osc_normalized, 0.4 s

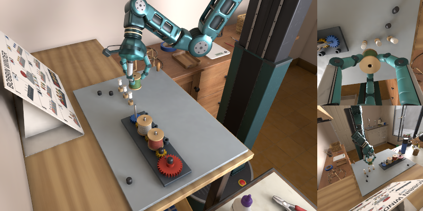R 465 -103 1041, 0 -1 -100, -64 -76 1, 39, tips 0 -28 151, 24 14 152, -24 14 152. Base. Camera 761 565 1537, -39 -64 -66, -86 51 1

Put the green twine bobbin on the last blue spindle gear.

[0.230, 0.472, 0.171, 0.006, 0.000, 0.000, 0.67, 0.000, 0.000, 0.000, 0.000, 0.000, 0.000, 0.000, 0.000, 0.000, 0.000, 0.000, 0.000]
